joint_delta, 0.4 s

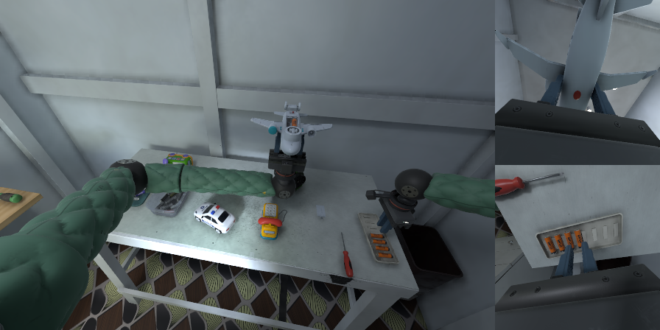R joints 94 68 -116 120 79 -70 140, 621 -387 75, 0 0 -100, 100 5 0, 17. L joints 66 27 -92 106 -114 -97 99, 650 -28 397, 0 0 100, 0 100 0, 51. Torso joints 667. Base. Head 9 39. Camera 147 10 687, 76 13 -64, 16 -99 0

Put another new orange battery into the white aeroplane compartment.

R491495499494495507501500 L500500500500500501500490 B500500500
